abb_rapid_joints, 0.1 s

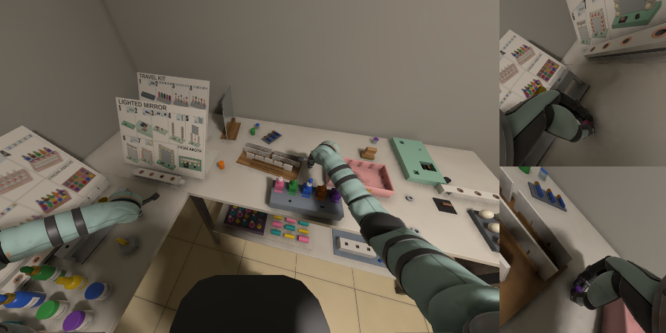R joints 42 23 -16 60 31 -71 54, 634 -288 15, 0 0 -100, 96 -28 0, 8, tips 13 28 105, 20 49 105, 5 49 105. L joints 25 74 -54 113 54 -95 144, 389 424 16, 0 0 -100, -53 -85 0, 6, tips 13 -30 105, 20 -46 105, 6 -51 105. Torso joints 291. Base. Head 0 45. Camera 114 1 616, 65 0 -76, 0 -100 0
T_ROB_R: MoveAbsJ [42.0,23.4,-15.9,60.2,31.0,-70.9,54.0], vmax, fine, tool0;
T_ROB_R: g_MoveTo 7.9;
T_ROB_R: Set_thumb [12.8,28.5,104.5];
T_ROB_R: Set_index [20.0,49.1,105.4];
T_ROB_R: Set_middle [5.3,48.8,105.2];
T_ROB_L: MoveAbsJ [24.9,73.9,-53.7,113.1,53.6,-95.2,144.2], vmax, fine, tool0;
T_ROB_L: g_MoveTo 6.4;
T_ROB_L: Set_thumb [12.9,-29.7,104.5];
T_ROB_L: Set_index [20.4,-46.0,105.4];
T_ROB_L: Set_middle [5.7,-51.4,105.2];
Set_torso [291.1];
Set_base [0.0,0.0,0.0];
Set_head [0.1,45.0];

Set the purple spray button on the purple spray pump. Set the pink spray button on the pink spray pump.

T_ROB_R: MoveAbsJ [41.9,23.6,-15.2,62.0,31.8,-73.1,54.4], vmax, fine, tool0;
T_ROB_R: g_MoveTo 0.0;
T_ROB_R: Set_thumb [13.7,34.2,102.6];
T_ROB_R: Set_index [19.7,46.7,104.2];
T_ROB_R: Set_middle [5.2,46.5,104.2];
T_ROB_L: MoveAbsJ [25.1,75.1,-53.1,114.4,55.0,-96.0,144.3], vmax, fine, tool0;
T_ROB_L: g_MoveTo 0.0;
T_ROB_L: Set_thumb [13.4,-35.3,102.9];
T_ROB_L: Set_index [20.0,-43.5,104.6];
T_ROB_L: Set_middle [5.5,-48.3,103.5];
